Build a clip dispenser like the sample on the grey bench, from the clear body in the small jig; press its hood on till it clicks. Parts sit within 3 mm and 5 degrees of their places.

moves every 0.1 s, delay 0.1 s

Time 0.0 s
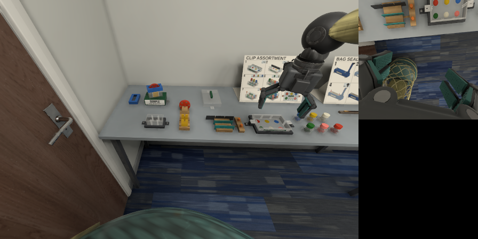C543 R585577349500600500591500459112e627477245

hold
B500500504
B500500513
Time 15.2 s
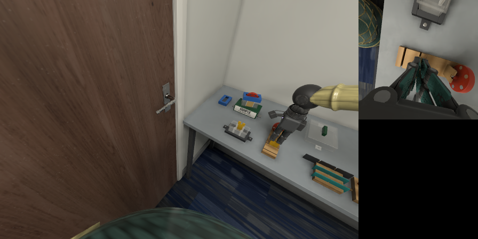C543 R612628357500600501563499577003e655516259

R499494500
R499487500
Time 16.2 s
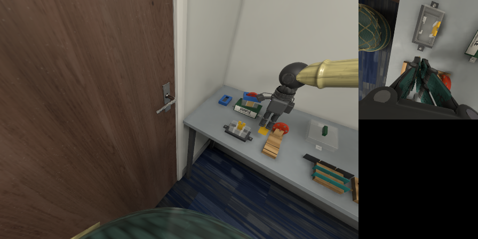C543 R595612367501600500563499577003e645507269

R461502521e477498530
R466504518e480500526
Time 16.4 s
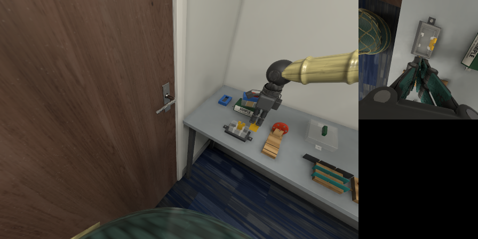C543 R585612372501600500563499577003e639506276

R477505512
R488505507
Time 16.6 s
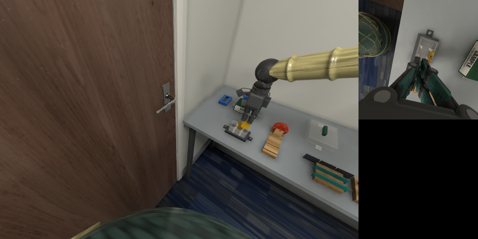C543 R578613377501600500563499577003e634506283

R495503502
hold
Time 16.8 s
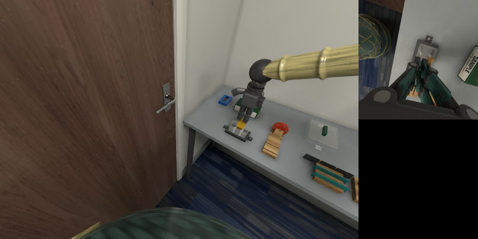C543 R575614378501600500563499577003e632506285

R500500500
hold
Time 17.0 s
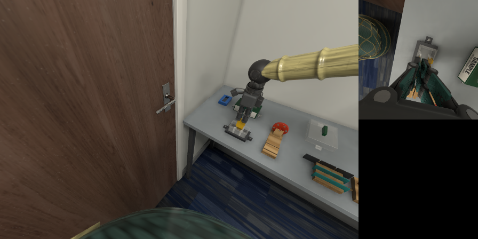C543 R574614378500600501563499577003e632506286

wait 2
R500501500
R500503501500501501500
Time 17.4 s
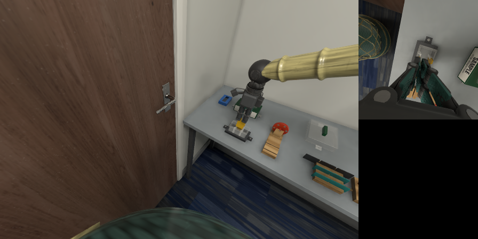C543 R574614378500600501563499577003e632507286

R500505501
R500505500
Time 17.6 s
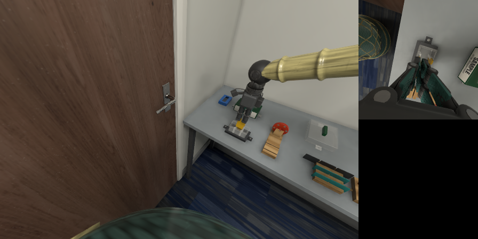C543 R574615379500600501564500577003e632507286

R499504499
R499504499
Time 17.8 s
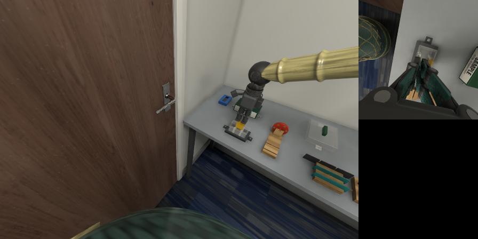C543 R574616379499600501564500577003e632508286

R499506499
R499508500
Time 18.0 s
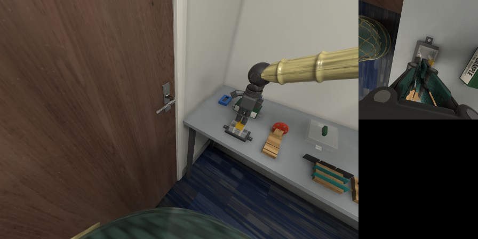C543 R574617379500600501564500577003e632508286

R499512500
R499516500
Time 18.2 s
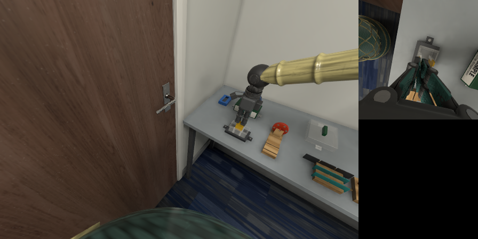C543 R574619378500600501564500577003e632508287

R500518500e501509507
R500516500e502509506
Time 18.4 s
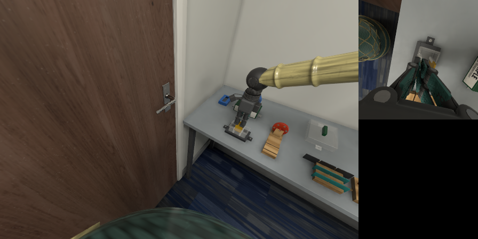C543 R574622379500600501564500577003e632509289

R500511500e501506504
R500507500
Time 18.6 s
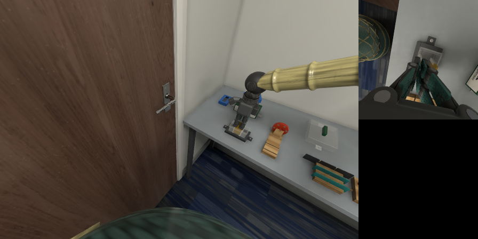C543 R574626379500600500564500577003e632512290

hold
R500501500
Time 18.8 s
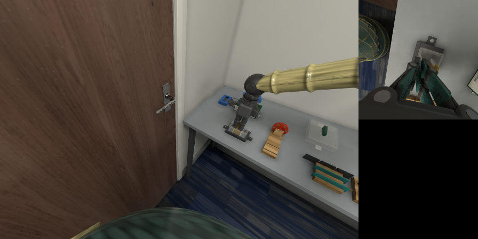C543 R574628379500600501564500577003e632512290

hold
hold
R499500500500500500510
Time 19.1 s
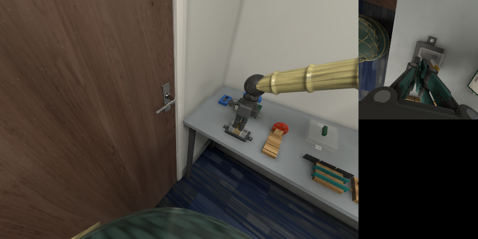C543 R574628379500600501564500577003e632512291

hold
hold
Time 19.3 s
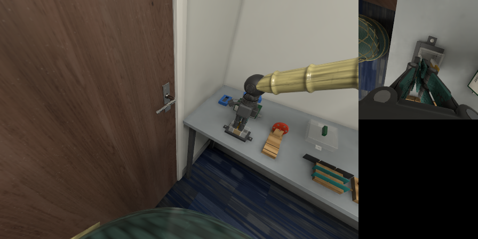C543 R574628379500600501564500577003e632512291

hold
R500498500
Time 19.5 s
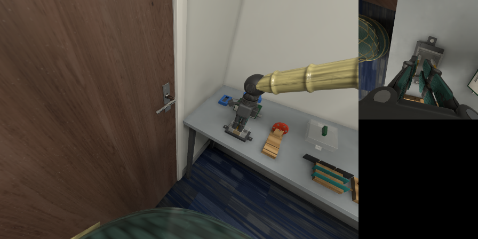C543 R574628379500600501564500577016e632512291

R500493500
R503485500
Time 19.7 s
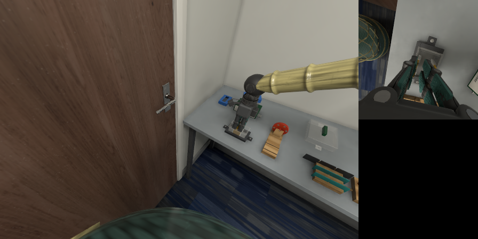C543 R574628379500600501564500577016e632512290

R510478500
R521477500500500500520e511496484
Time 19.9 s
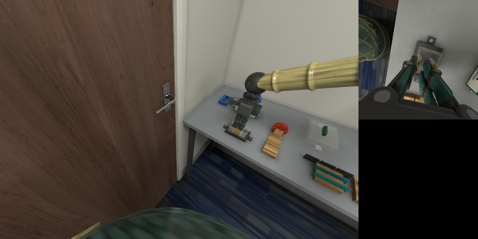C543 R575625379500600501564500577016e632511289

R535482501e517501481
R545488502e520506480
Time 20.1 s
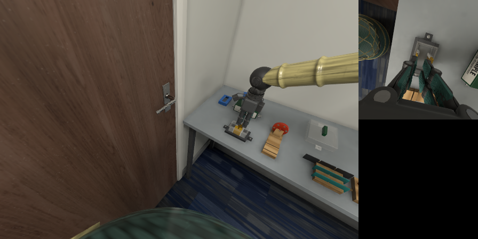C543 R579619379500600501564500577019e635510285

R548493502e520508481
R547497501e518508483
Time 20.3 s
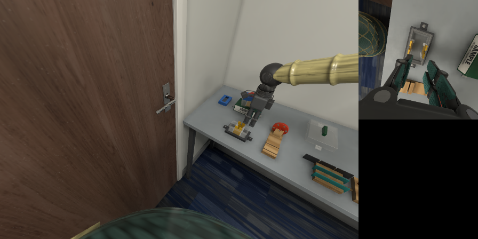C543 R589617379499600501564500577036e639511281

R548498501500499499500e517509484
R548500501e516510485
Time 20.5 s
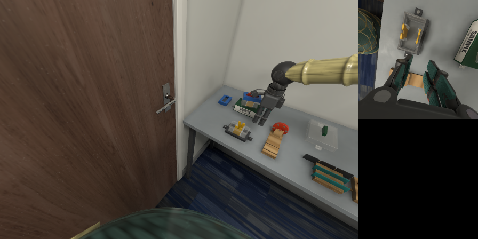C543 R599616379499600501564500577036e643513277

R550501501e515511486
R546502501e513511488
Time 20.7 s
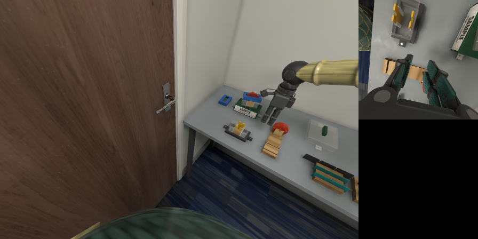C543 R610616379500600501563500578036e647515273

R541503501e511510491
R530504501e507507495
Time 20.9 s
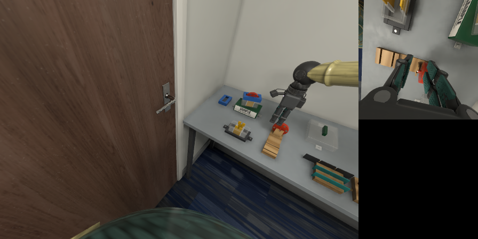C543 R621616379499600500563500578036e650517270

R519504500e504505498
R509504500
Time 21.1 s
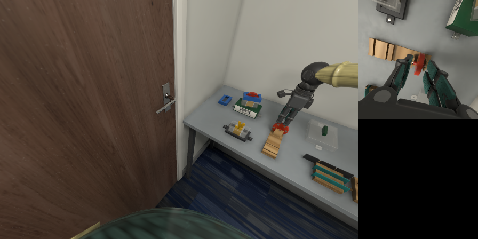C543 R629617380499600500563500578036e652519269

hold
hold
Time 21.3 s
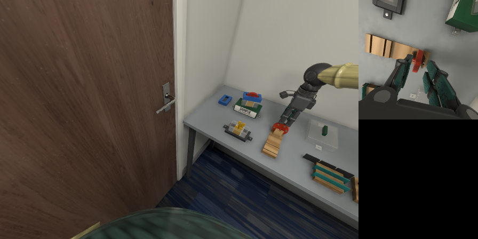C543 R631618379500600500563500578036e653520268

R498499500499500500500
hold
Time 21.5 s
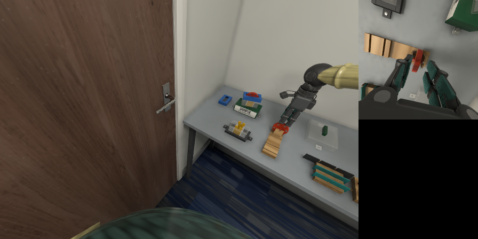C543 R631618380500600501563500578036e653520268

R499500501
R498503500500500500490
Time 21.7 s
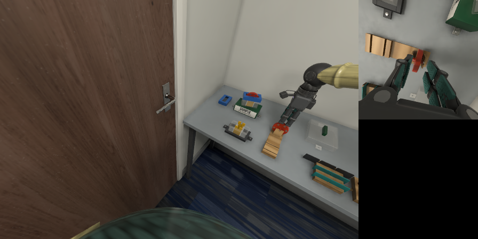C543 R631618380500600500563500578036e653520269

R496509499
R496513498501501499500
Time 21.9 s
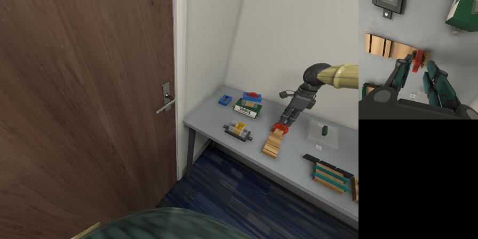C543 R631619380500600500563501578031e653520269

R498515499
R499512500500500500500
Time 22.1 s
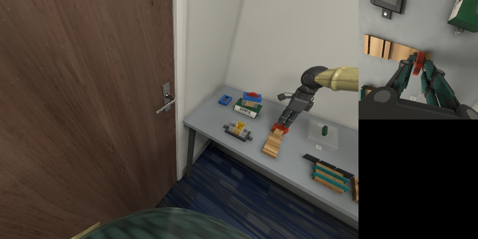C543 R630622379500600500564500577026e653521269

R499508500
R500503500
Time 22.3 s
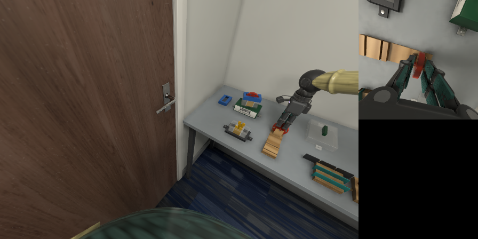C543 R630625379500600500564500577026e653522270

hold
R500499500500500500474
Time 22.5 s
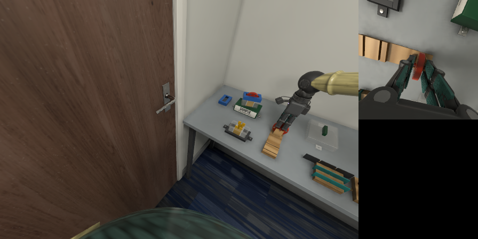C543 R630626379500600500564500577026e653522271

R499500500
R499500500
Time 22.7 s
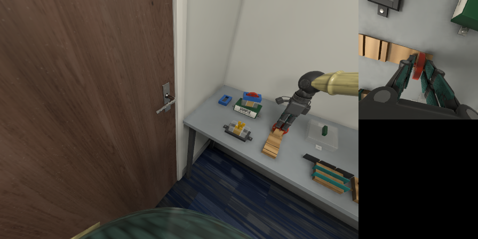C543 R630625379500600500564500577021e653522271

hold
hold
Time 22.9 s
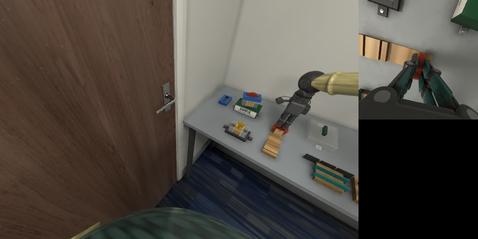C543 R630625379500600500564500577014e653522271

hold
R499494500e502501497
R499486500
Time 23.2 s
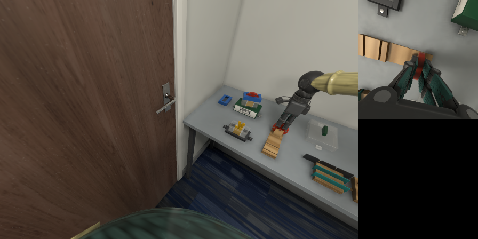C543 R630625379500600500564500577013e653522271

R498473500
R496463501
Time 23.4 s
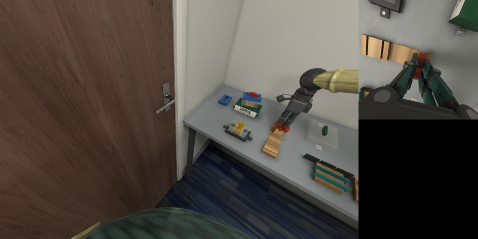C543 R629621379500600500564500577013e653521270

R490458501e495483493
R482461501e493484496
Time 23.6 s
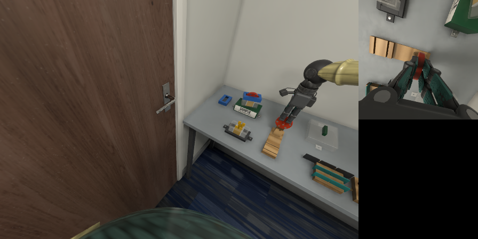C543 R628612379500600500564500577013e652518268

R472474501500500500500e490485502
R462488502e487488509
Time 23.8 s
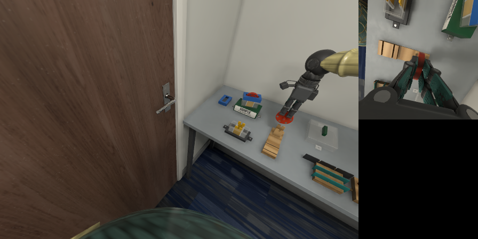C543 R624605380500600501564499577013e650514267

R455497502e485489513
R451499503e483490516
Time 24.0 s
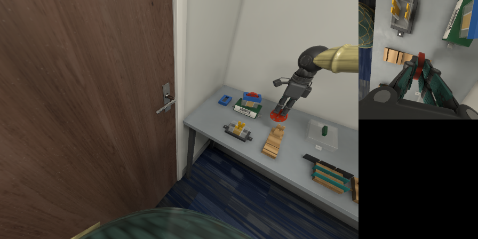C543 R615603380500600500564499577013e648511269

R449500503e482491518
R449503503e481492519
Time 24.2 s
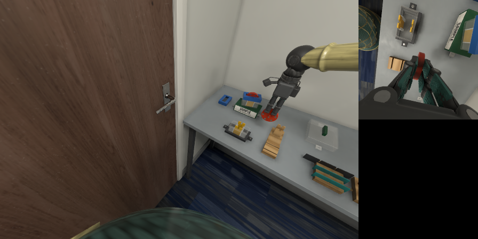C543 R604603381500600500564499577013e644509272

R449509503e481494521
R452514503e481497523
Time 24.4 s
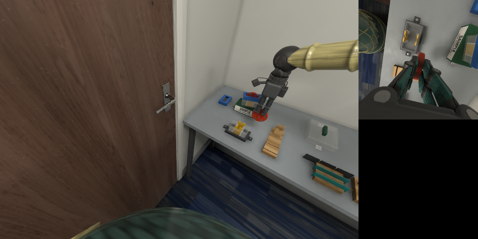C543 R592604382501600500564499577013e639507277

R462522502e485503521
R475528501e491508518
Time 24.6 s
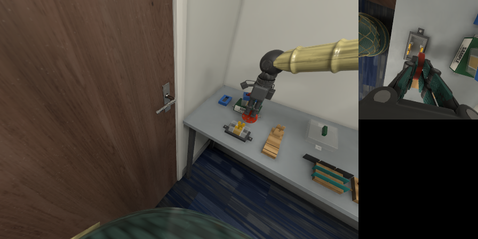C543 R582608382501600500564499577013e635506282

R488525500e496509513
R497516500e500506506
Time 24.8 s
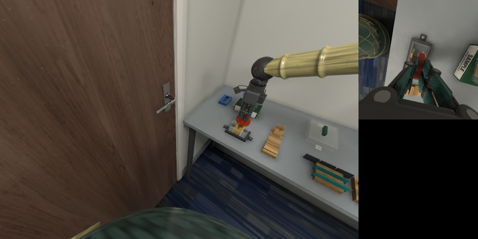C543 R578615382500600500564500577013e632508286

R500507500
R500502500
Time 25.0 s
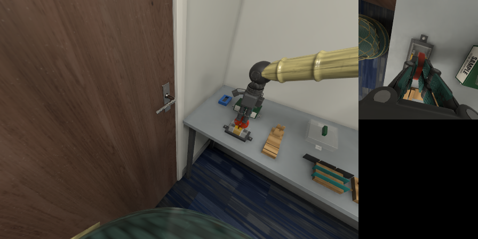C543 R577617382500600500564500577013e632509288

hold
hold
R499501499
